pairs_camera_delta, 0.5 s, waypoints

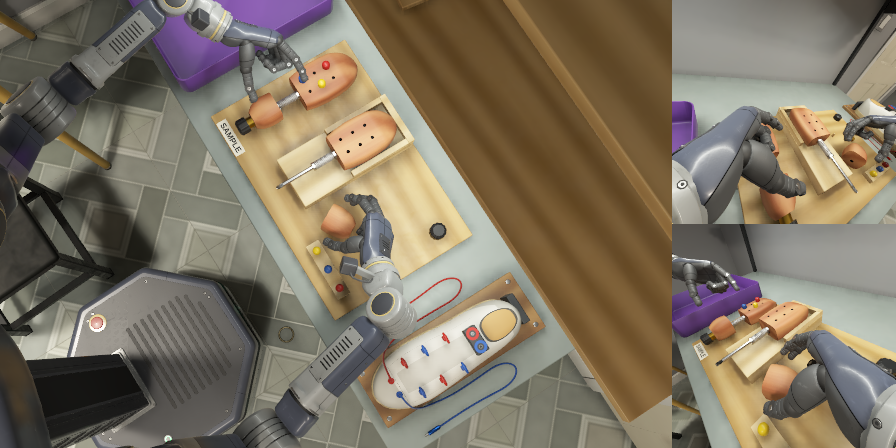R 10 -5 1272, -62 -23 75, 49 -86 15, 75, tips 15 1 125, 23 91 125, 6 92 126, -10 40 66, -21 39 60. L -107 -257 1255, 32 83 45, -92 39 -7, 59, tips 15 3 124, 15 -97 125, 6 -44 74, -10 -40 66, -21 -39 60. Base. Camera 1329, 1 -16 -99

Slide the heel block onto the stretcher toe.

R: position x=-5 y=+2 z=+30 grip=-16 thumb thumb_x=+0 thumb_y=+8 thumb_z=+0 index index_x=+0 index_y=-10 index_z=+0 middle middle_x=+0 middle_y=-10 middle_z=+0 ring ring_x=+0 ring_y=+0 ring_z=+0 little little_x=-1 little_y=+0 little_z=+0 | L: position x=+0 y=+0 z=+0 grip=-1 thumb thumb_x=+0 thumb_y=+0 thumb_z=+0 index index_x=+0 index_y=+0 index_z=+0 middle middle_x=+0 middle_y=+0 middle_z=+0 ring ring_x=+0 ring_y=+0 ring_z=+0 little little_x=+0 little_y=+0 little_z=+0 | base forward=+0 left=+0 turn_left=+0.0
